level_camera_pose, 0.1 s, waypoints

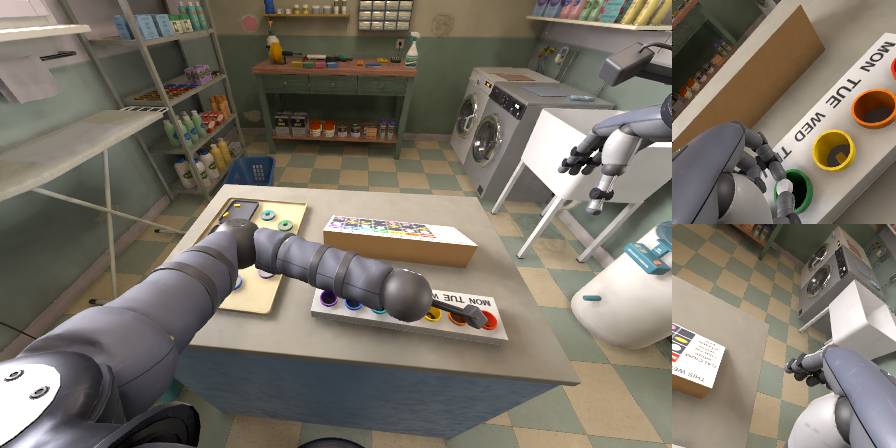R 385 214 328, 0 100 0, 34 0 94, 96, tips 15 -12 123, 21 106 124, 4 106 125, -13 107 122, -28 104 102. L 153 509 286, 0 100 0, -37 0 -93, 4, tips 18 -33 106, 18 -59 108, 6 -45 63, -10 -43 56, -22 -41 51. Base. Head 20 42. Camera 553, 0 67 74, 100 0 0
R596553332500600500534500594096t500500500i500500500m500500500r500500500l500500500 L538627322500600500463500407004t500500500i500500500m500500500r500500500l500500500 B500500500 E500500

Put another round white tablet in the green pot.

L538628322500600500462500407000t500498499i501505498 B499500499 E497500
